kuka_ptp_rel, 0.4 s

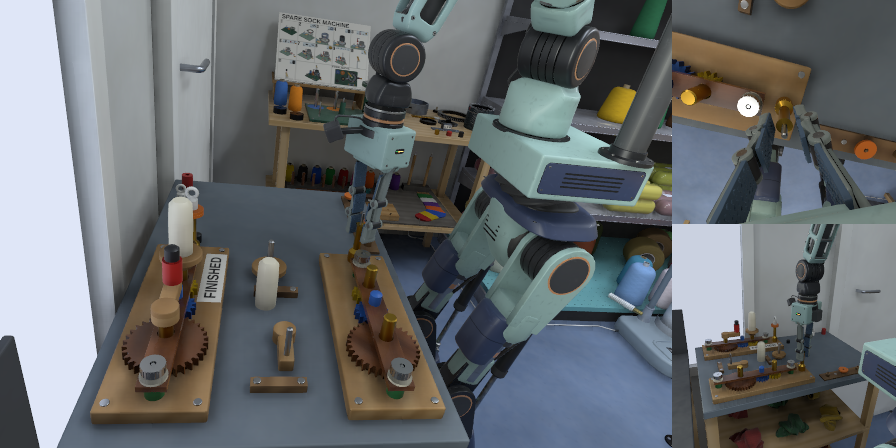R joints -34 33 -12 126 17 22 -21, 379 152 93, 0 0 -100, 49 -87 0, 27. Torso joints 424. Base. Camera 572 824 447, -19 -87 -46, -98 14 15

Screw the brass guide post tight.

PTP_REL {A1 10.17, A2 -0.49, A3 11.73, A4 -0.13, A5 -17.12, A6 -0.72, A7 -32.50}
